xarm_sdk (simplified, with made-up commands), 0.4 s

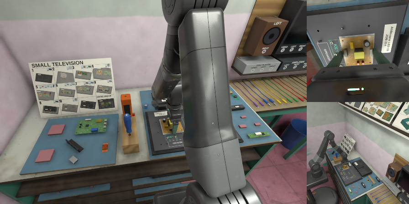R 473 -21 46, 0 0 -100, 100 -2 0, 93. Base. Camera -10 163 637, 74 -14 -66, -18 -98 0
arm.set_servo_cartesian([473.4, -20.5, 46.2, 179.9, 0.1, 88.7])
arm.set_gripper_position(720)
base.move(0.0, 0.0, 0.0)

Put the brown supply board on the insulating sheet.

arm.set_servo_cartesian([473.3, -20.8, 44.0, 180.0, 0.1, 88.7])
arm.set_gripper_position(821)
base.move(-0.2, 0.0, 0.0)
